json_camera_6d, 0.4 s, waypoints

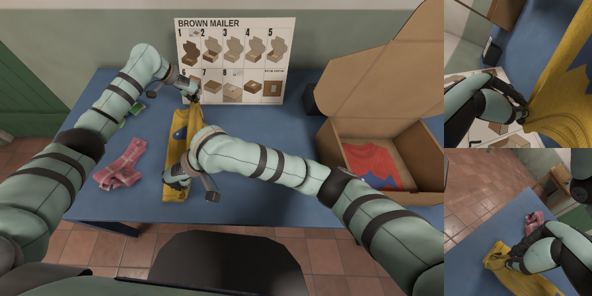R -110 104 495, 1 53 85, -100 -2 3, 0, tips 13 32 105, 18 43 106, 3 41 105. L -106 -176 670, 2 30 95, -100 -3 3, 0, tips 13 -38 104, 19 -48 105, 4 -30 100. Base. Head 6 52. Camera 566, -1 -53 -85
{"right": {"position": [-0.110, 0.104, 0.495], "rotation": [-0.033, 0.849, -0.528, -0.999, -0.023, 0.025], "gripper": 0.000, "thumb": [0.013, 0.032, 0.105], "index": [0.018, 0.043, 0.106], "middle": [0.003, 0.041, 0.105]}, "left": {"position": [-0.106, -0.176, 0.670], "rotation": [-0.039, 0.955, -0.295, -0.999, -0.031, 0.033], "gripper": 0.000, "thumb": [0.013, -0.038, 0.104], "index": [0.019, -0.048, 0.105], "middle": [0.004, -0.030, 0.100]}, "base": [0.000, 0.000, 0.000], "head": [0.099, 0.899]}

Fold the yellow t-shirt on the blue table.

{"right": {"position": [-0.083, 0.114, 0.512], "rotation": [-0.033, 0.848, -0.529, -0.999, -0.022, 0.027], "gripper": 0.000, "thumb": [0.018, 0.071, 0.081], "index": [0.015, 0.017, 0.091], "middle": [0.005, 0.029, 0.098]}, "left": {"position": [-0.079, -0.165, 0.688], "rotation": [-0.039, 0.955, -0.294, -0.999, -0.031, 0.032], "gripper": 0.000, "thumb": [0.019, -0.072, 0.081], "index": [0.016, -0.025, 0.093], "middle": [0.005, -0.026, 0.097]}, "base": [0.000, 0.000, 0.000], "head": [0.099, 0.899]}
